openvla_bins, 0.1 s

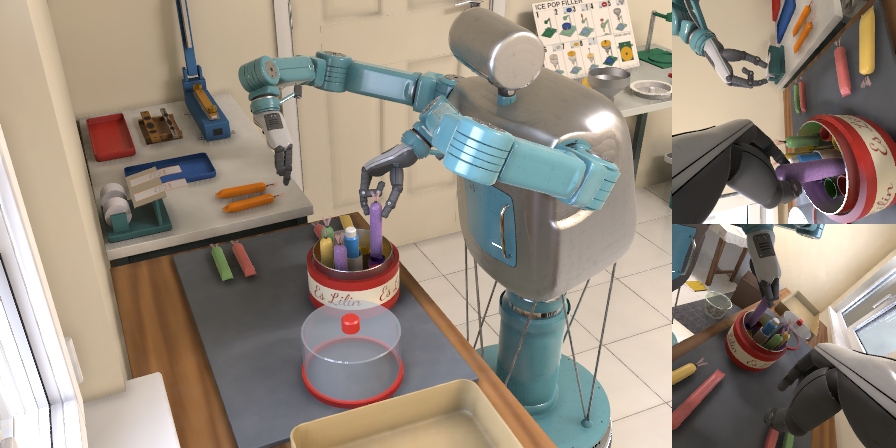R -115 -108 1603, 4 86 51, 28 48 -83, 16, tips 15 25 124, 16 69 126, 6 44 74. L 81 -28 1469, -15 98 -11, 96 12 -25, 10, tips 15 -30 124, 15 -65 125, 6 -44 68. Base. Camera 928, -4 -86 -51

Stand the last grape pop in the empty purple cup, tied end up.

128 128 128 128 128 128 43 128 128 128 128 128 128 128 128 128 128 137 133 128 128 128 0 128 128 128 128 128 128 128 128 128 128 128 128
